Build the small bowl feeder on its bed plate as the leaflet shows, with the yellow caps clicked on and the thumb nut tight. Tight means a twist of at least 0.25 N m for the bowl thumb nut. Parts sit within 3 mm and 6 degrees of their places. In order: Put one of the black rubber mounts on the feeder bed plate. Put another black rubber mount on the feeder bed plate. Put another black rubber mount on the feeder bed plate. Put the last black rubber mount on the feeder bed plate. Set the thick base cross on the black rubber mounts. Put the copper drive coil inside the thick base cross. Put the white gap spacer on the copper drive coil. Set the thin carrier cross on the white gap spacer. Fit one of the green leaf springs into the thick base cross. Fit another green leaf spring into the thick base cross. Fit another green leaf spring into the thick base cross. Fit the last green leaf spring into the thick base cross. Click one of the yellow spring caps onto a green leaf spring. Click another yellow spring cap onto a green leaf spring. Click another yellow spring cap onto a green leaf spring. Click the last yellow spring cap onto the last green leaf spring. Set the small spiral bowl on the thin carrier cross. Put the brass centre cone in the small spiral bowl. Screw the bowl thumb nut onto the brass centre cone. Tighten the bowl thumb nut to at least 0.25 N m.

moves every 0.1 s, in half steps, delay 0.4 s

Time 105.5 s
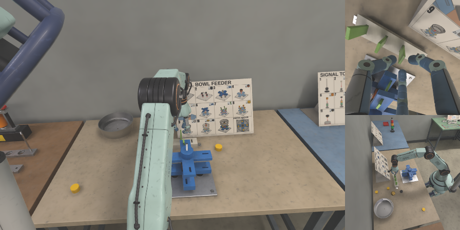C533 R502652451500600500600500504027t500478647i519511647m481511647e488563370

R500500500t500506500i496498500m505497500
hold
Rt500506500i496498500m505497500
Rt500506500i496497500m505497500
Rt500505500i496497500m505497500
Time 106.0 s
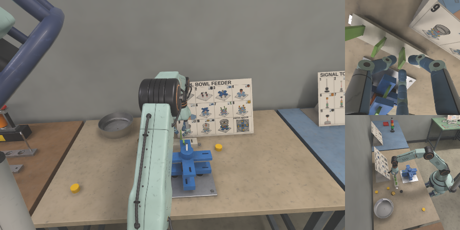C533 R502656451500600500600500504027t500478647i519511647m481511647e488563370

Rt500506500i495497500m506497500
Rt500501499i495497499m501499499
Rt500507496i493496495m509495494
Rt500513492i486491490m516490489
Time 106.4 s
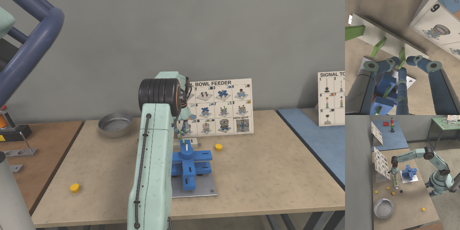C533 R502656451500600500600500504015t500486647i514508647m486508647e488563370

Rt500519489i483488487m520487485
Ri486489490m514487489
hold
Ri488489491m512487490
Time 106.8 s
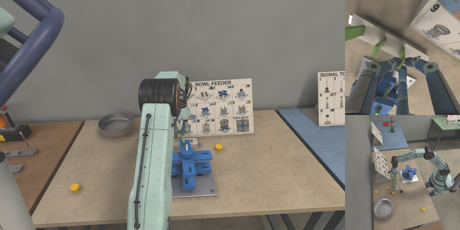C533 R502656451500600500600500504007t500488647i510506646m490506646e488563370

Ri488488491
hold
R500496500
R500480500m511486490
R500460500i489487490
R500444498t500517491i485490489m516489488
R500430500
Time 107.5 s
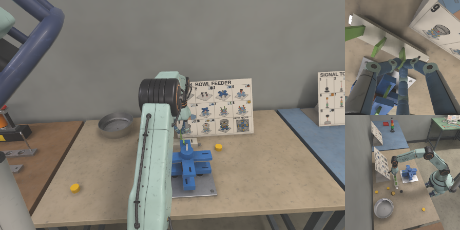C533 R502656451500600500600500504002t500489646i506505644m495505644e488563370

R500414500
R503400496
R506394487500500502500
R511398471
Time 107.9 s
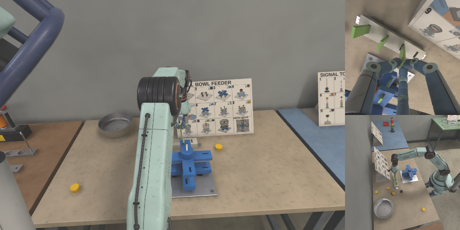C533 R502646451500600500600500504002t500489646i506506644m495506644e488561368

R521416447497500504500
R531438426497500508500
R538464409498500510500
R541486402499500508500
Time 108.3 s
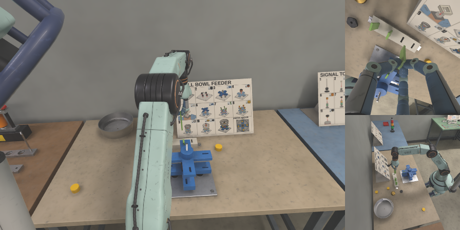C533 R503624449499600501600501504002t500489646i506506644m495506644e488557364

R542496398499500508500
R540498397498500510500
R536500395498500510500
R530502394496500510500
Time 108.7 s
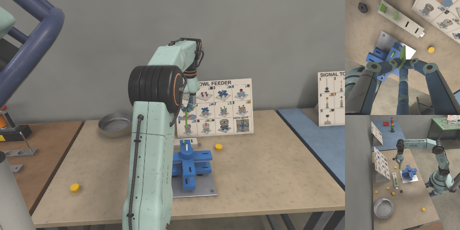C533 R509613433494600500600506504002t500489646i506506644m495506644e488548351

R518500392497500508500m515487488
R508504394497500508500
R490518403499500508500
R479536421497500508500
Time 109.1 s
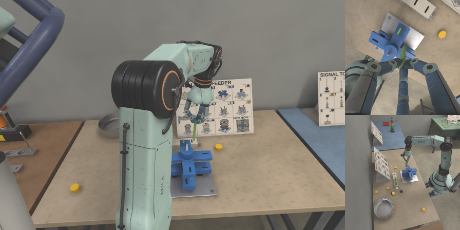C533 R517613410487599500599513504002t500489646i506506644m495506644e486540335

R479542454497500504500
R487540482
R495526495
hold
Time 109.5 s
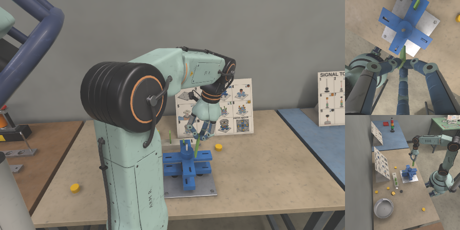C533 R517615388481598500598519504002t500489646i506506644m495506644e479536321

hold
hold
R502502502499500504500
R502506502501500508500
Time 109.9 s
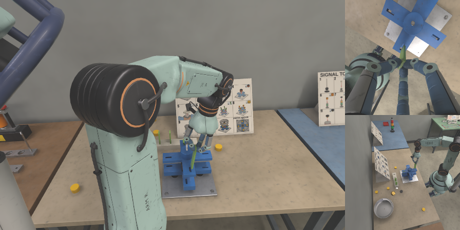C533 R514622384480598499598520504001t500489646i506506644m495506644e477535317

R504508501500500510500
R502506500500500510500
R500508498499500506500
R500510498
R498510498
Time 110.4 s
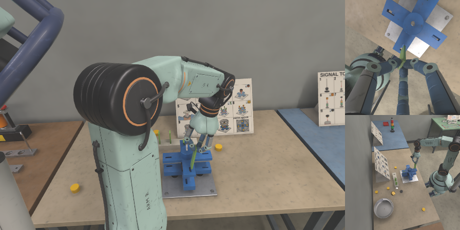C533 R514623384477597499597523504002t500489646i506506644m495506644e478535319

R498510498
R496520497
R492532499
R490540500
